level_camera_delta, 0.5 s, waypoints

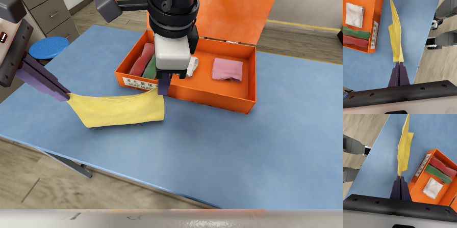R -21 281 273, -12 98 16, -9 -17 98, 2. L -254 278 251, 10 98 18, 9 17 -98, 2. Base. Head 0 55. Camera 461, 0 82 57, 100 0 0

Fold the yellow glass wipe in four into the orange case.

R504543461495500500498 L504542461495500500498 B500500500
